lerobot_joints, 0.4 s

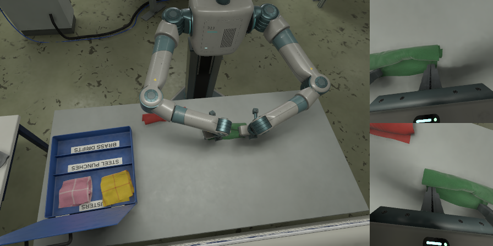R joints 81 22 -94 92 94 -89 -118, 551 -76 896, -25 -4 -97, -15 99 0, 2. L joints 79 27 -91 93 93 -90 -113, 558 107 896, -26 0 -97, -1 100 0, 2. Torso joints 748. Base. Camera 1030 -316 2045, -45 8 -89, 11 99 4
{"right_j1.pos": 80.9, "right_j2.pos": 22.3, "right_j3.pos": -94.3, "right_j4.pos": 92.4, "right_j5.pos": 94.1, "right_j6.pos": -89.4, "right_j7.pos": -118.3, "right_grip.pos": 1, "left_j1.pos": 78.9, "left_j2.pos": 26.7, "left_j3.pos": -91.1, "left_j4.pos": 93.2, "left_j5.pos": 93.2, "left_j6.pos": -90.4, "left_j7.pos": -113.2, "left_grip.pos": 1, "t1.pos": 748.2, "forward.pos": 0.0, "left.pos": 0.0, "turn_left.pos": 0.0}

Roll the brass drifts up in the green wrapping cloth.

{"right_j1.pos": 80.6, "right_j2.pos": 21.2, "right_j3.pos": -94.4, "right_j4.pos": 91.6, "right_j5.pos": 94.3, "right_j6.pos": -89.6, "right_j7.pos": -118.0, "right_grip.pos": 0, "left_j1.pos": 78.6, "left_j2.pos": 26.0, "left_j3.pos": -91.0, "left_j4.pos": 92.7, "left_j5.pos": 93.0, "left_j6.pos": -90.1, "left_j7.pos": -113.0, "left_grip.pos": 0, "t1.pos": 747.8, "forward.pos": 0.0, "left.pos": 0.1, "turn_left.pos": 0.0}
